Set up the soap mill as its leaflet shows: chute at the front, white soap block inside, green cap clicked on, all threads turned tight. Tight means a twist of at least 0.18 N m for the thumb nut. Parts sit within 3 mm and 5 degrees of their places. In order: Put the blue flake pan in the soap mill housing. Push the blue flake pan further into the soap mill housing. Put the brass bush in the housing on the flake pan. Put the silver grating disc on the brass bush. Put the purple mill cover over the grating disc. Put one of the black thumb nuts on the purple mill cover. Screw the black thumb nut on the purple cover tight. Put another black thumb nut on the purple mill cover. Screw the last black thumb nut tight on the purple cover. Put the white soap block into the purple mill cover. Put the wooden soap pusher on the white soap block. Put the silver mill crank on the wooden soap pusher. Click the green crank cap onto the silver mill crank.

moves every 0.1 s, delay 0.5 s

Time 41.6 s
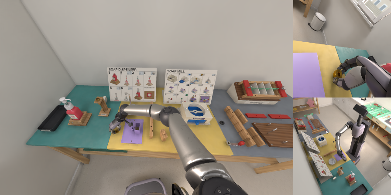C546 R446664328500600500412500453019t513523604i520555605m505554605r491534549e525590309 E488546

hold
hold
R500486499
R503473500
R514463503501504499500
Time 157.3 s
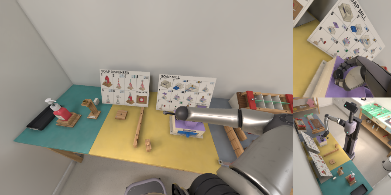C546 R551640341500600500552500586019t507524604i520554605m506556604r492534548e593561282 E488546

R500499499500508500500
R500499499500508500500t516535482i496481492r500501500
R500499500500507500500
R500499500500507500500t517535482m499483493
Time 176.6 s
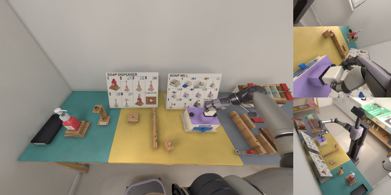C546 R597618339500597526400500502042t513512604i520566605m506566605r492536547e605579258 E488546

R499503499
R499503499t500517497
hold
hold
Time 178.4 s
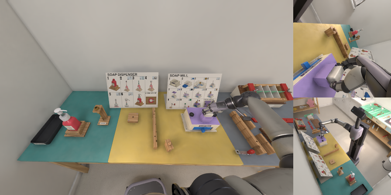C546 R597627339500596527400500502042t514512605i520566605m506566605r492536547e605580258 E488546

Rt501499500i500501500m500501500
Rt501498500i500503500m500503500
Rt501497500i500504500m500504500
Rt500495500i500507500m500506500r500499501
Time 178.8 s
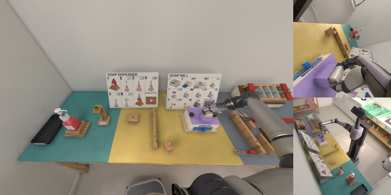C546 R597627339500596527400500502042t512511605i520566605m506566605r492536547e605580258 E488546

Rt500495500i500506500m500506500r500499504
Rr500498505
Rr500498505
Rr500499504
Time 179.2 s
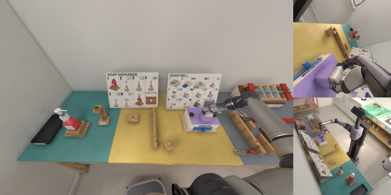C546 R597627339500596527400500502048t513509605i520569605m506569605r492536547e605580258 E488546

Rt499500500r500500503
hold
hold
Rr500500501
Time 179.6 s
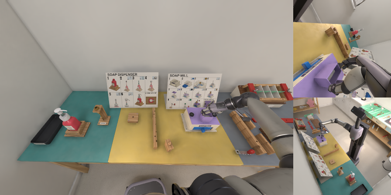C546 R597627339500596527400500502058t513504605i520575605m506575605r492534552e605580258 E488546

hold
R498499501
R497499501
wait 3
R499486499
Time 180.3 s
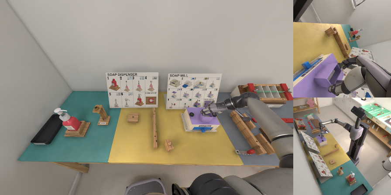C546 R597627339500596527400500502058t512504605i520575605m506575605r492534555e605580258 E488546

R499472499500499500500t500504500i500495500m499496500
R497460499500498500500t500510500m499495500
R494458497500496500500t500505500i500495500m500495500
R486470492500490500500t500504500i500495500m500495500
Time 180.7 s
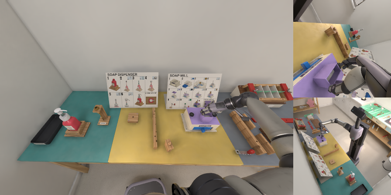C546 R597627339500596527400500502058t512504605i520575605m506575605r492534555e605580258 E488546

R477487486499483500500t500503500i500495500m500495500
R470501482500479500500t501500500i500499500m500499500
R468508480500477500500t500506500i500498500m500498500r500500499
R468510480500477500500t500502500i500498500m500498500r499500500
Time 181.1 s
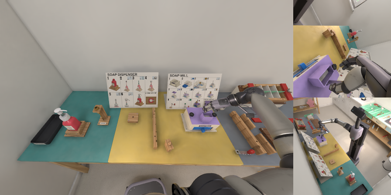C546 R596616339500596527400500500047t512510605i520570605m505570605r492534555e605579259 E488546

R468511480500477500500t500504500i500497500m500497500
R468512481500477500500t500500499i500499500m500499500
R467513480500476500500t500499500
R467512481500476500500t500499500r501500500
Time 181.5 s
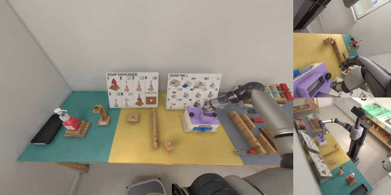C546 R587614334494596526403500478042t513512605i520567605m505567605r492534555e605580258 E488546

R467512481500477500500
R468512481499477500500
R468513481499477500500
R468513481500477501500
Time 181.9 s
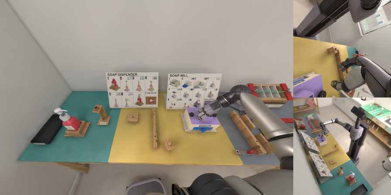C546 R576618327487596524413500451037t513515604i520564605m505565605r491534555e605580258 E488546

R468512481500477501500
R468512481500477501500
R468512481500477500500
R467512481500477500500
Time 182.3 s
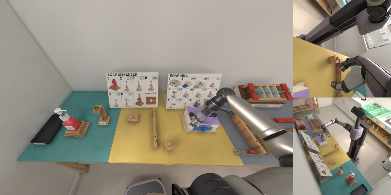C546 R564623320481596519430500428038t513514604i520565605m505565605r492534555e605578260 E488546

R467511481500477500500
R467510481500477500500
R467508481500477500500
R467508482500477500500
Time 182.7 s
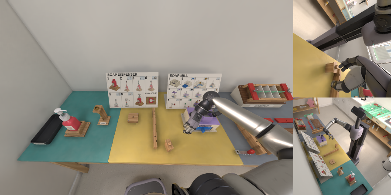C546 R553627313476596513453500412038t513514604i520565605m505565605r492534555e603574265 E488546

R469508483500478501500
R477513488500483501500
R486517493500489501500
R494513497
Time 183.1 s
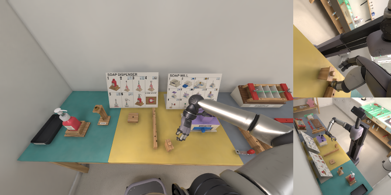C546 R542631306474596506480500402038t513514604i520565605m505565605r492534555e599567274 E488546

R498507499500498500500
hold
hold
R499499499
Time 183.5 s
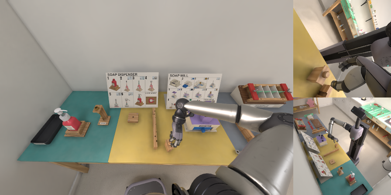C546 R533636301473596499502500400038t513514604i520565605m505565605r492534555e593562283 E488546

R499501499
R500510499500502500500
R501520500500503500500
R501525500500503500500
R500524500500503500500
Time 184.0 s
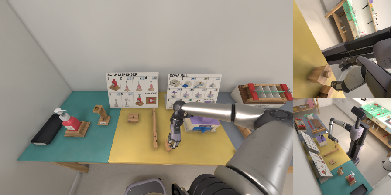C546 R533638301473596499504500400038t513514604i520565605m505565605r492534555e592562284 E488546

R500516499
hold
hold
R499500499t500504500i500496500m500496500
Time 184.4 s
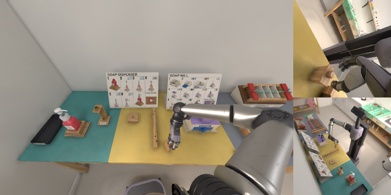C546 R533643301473596499501500400038t513514604i520565605m505565605r492534555e591564286 E488546

Rt500505500i500495500m500495500
Rt500505500i500495500m500495500
R499499500t500504500i500495500m500495500
Rt500504500i500495500m500495500
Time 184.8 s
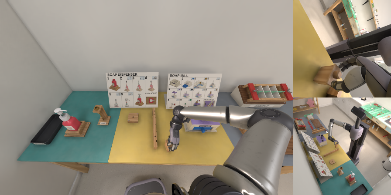C546 R533647301473596500500500400038t513514604i520565605m505565605r492534555e591565287 E488546

Rt500504500i500495500m500495500
Rt500504500i500495500m500495500
Rt500504500i500495500m500495500
Rt500504500i500495500m500495500
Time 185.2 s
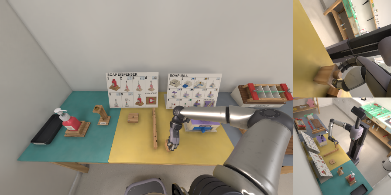C546 R533647301473596500500500400028t513519605i520559605m505560605r492534555e590565287 E488546

Rt500499500i500499500m500495500
Rt500504499i499498499m500499499
Rt500510497i499496498m500497498r500500499
Rt501515496i499494498m500496497r500500497
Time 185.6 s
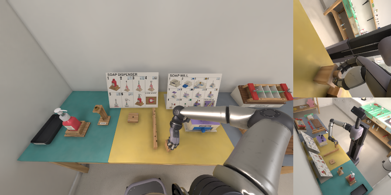C546 R533647301473596500500500400018t513523605i520554605m505553605r492534555e590565287 E488546

Rt501511497i499495499m500496498
hold
Ri499494498r500500498
Rt501510497r500500498
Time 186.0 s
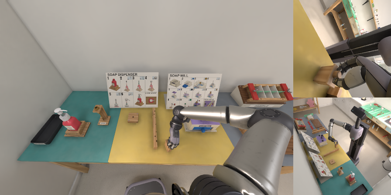C546 R533647301473596500500500400016t513523605i520552605m505552605r492534555e590565287 E488546

Rt501511497m500495498r500500498
Rr500500498
Rr500500498
R499497499t501512497i499493498r500500498e503503497
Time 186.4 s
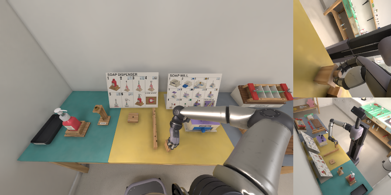C546 R533647301473596500500500400015t513524604i520552605m505552605r492534551e590565287 E488546

R499486499r500501498
R500474500500501500500
R505466503501507500500
R511466505500514500500t502513496m499494498r499501499
R518469507500519500500t502514496i498492498
R523472510500522500500
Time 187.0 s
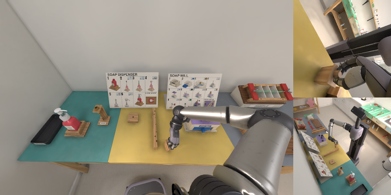C546 R533646301473596500500500400015t513525604i520552605m506552605r492534548e591565286 E488546

R525475512500523500500r500501500
R526477513500523500500
R526478513499523500500
R527478513500523500500
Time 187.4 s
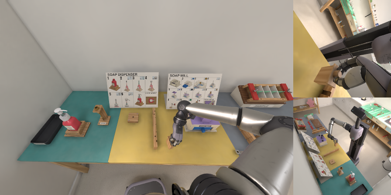C546 R537635303473596504486500401014t513525604i520552605m505551605r491535547e598566277 E488546

R527479513500523500500
R527479514500523499500
R527480514500523499500
R527480515500523500500
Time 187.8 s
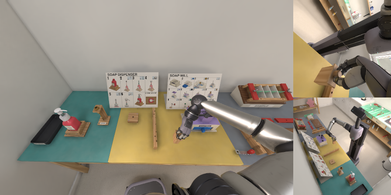C546 R546626308475596512459500409014t513525604i520553606m505551605r491536547e603574265 E488546

R528480515500523500500
R528480515500522500500
R528480515500522500500
R528481515500523500500
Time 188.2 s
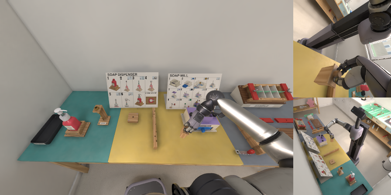C546 R556619313479596518435500424014t513525604i520553606m505551605r491536547e605581257 E488546

R528482516500523499500
R528482516500523499500t500513496
R527482516500523500500
R528482516500523500500
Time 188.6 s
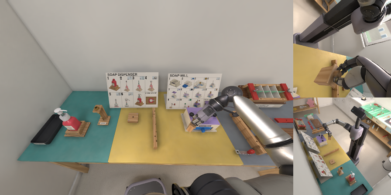C546 R567612319484596523417500445014t513525604i520553606m505551605r491536547e605585254 E488546

R528482516500523500500
R528483517500523499500
R527485519500523499500
R527490521500523500500
